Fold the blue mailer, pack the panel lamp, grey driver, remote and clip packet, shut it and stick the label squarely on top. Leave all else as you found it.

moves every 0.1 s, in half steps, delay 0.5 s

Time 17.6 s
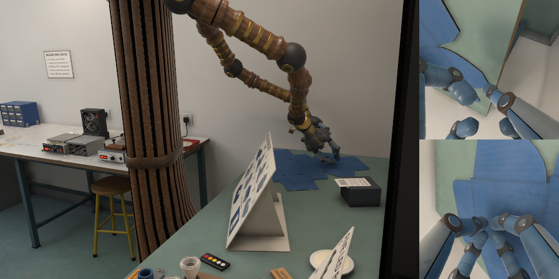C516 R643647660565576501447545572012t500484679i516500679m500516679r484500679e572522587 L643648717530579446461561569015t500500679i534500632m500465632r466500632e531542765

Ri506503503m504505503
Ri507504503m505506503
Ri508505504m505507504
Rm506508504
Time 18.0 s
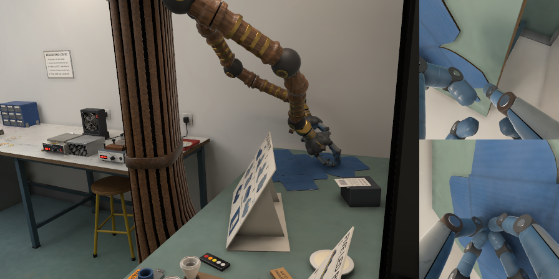C516 R644651661567574501446547570009t500484679i512498677m498512677r484500679e569526590 L643648716530579446461562569015t500500679i534500632m500465632r466500632e531541765

Ri509506505m506509504 L498500498
Rm507510505 L499510492
R497510496i510506505m507510505 L500520486
Ri511506505m507510505 L500520484
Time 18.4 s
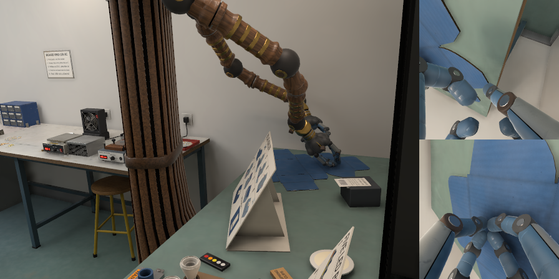C516 R644651661567574502446547570008t500484679i512497676m497512677r484500679e568526590 L643648716530579446461562569015t500500679i534500632m500465632r466500632e532542764

Ri511507506m508511505 L500512482
Ri512507506 L499504478e511502492
Rm508512505 L499500478e510498497
Ri513507506m508512506 L498498482
R498514498500500500500i513507506m509513506
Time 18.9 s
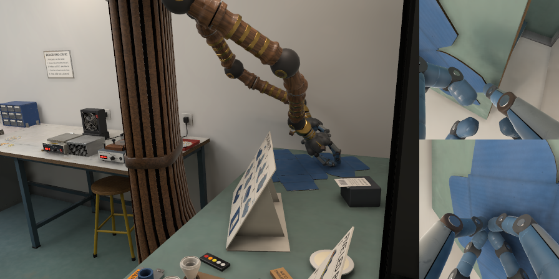C516 R644651661567574501446547570009t500484679i513498677m498513677r484500679e568526590 L643651715529579446461562569015t500500679i534500632m500465632r466500632e533543762

Ri514508506
Ri514508506m508514506 Lt500499499
hold
Ri515508506m508515506 Lt500500499
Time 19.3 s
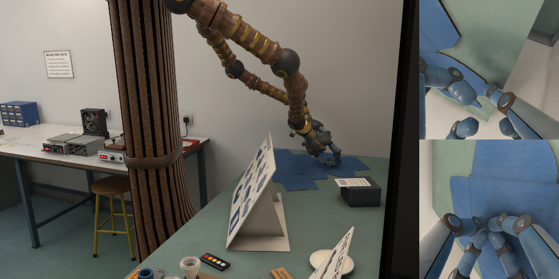C516 R644651661567574501446547570009t500484679i513499678m499513677r484500679e569526590 L644653712530579446461561569015t500500679i534500632m500465632r466500632e534543761

R496514497m509515506 L498502486498502500500t500498498
Ri516509506m509516506 L498496486
Rm508516506 L496490484t500497498
L496486486t500497498
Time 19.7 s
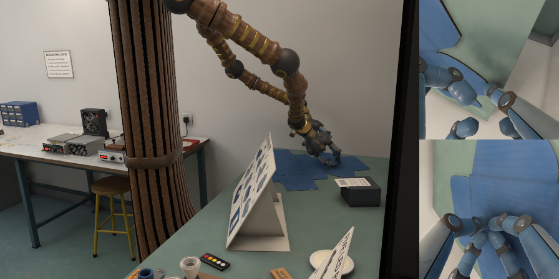C516 R644651661567574501446548570009t500484679i514499678m499513678r484500679e569526590 L644652712530579447461561569016t500501680i534500632m500465632r466500632e533543762

Ri516508507m508516507 L496484486
Rm508516507 L498480484t500496498
Ri516508507m508517507 L498478482t500491495
Rm507517507 L497472478t500490495
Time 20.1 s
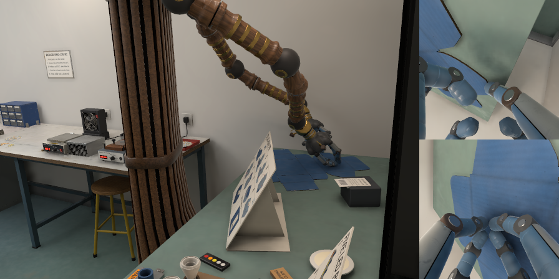C516 R645650661567574501446548570010t500484679i514500678m500514678r484500679e569526590 L644652712530579446461561569018t500503680i534500632m500465632r466500632e534543762

Ri516508506 L496468472
R494518499 L497468464t500493497e505488509
Ri517508506m506517507 L499474466t500494497
Rm506518507 L499488494
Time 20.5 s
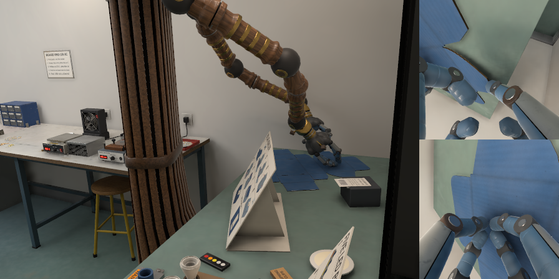C516 R645650660567574501446548570011t500484679i515500679m501515678r484500679e569526590 L644648711530579447462561569021t500506681i534500632m500465632r466500632e533542763

L500504528
L499526540t500503502
Ri517507507 L496544529t500504503
Rm506519507 L497548510t500504502
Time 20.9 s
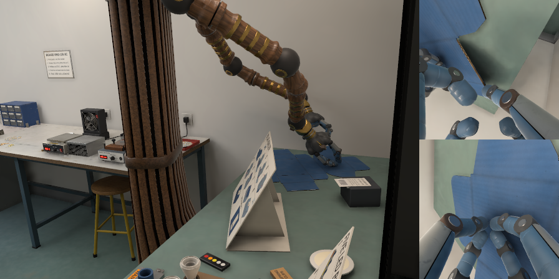C516 R645650660567574501446548569011t500484679i515500679m501515678r484500679e569526590 L643642708530579447462561569012t500497677i534500632m500465632r466500632e532539767

Rm505519507 L500542498t500502501e517514474
Ri517507507 L500526482e516506482
Ri518507507m505519508 L499508474
Rm505520508 L499500480
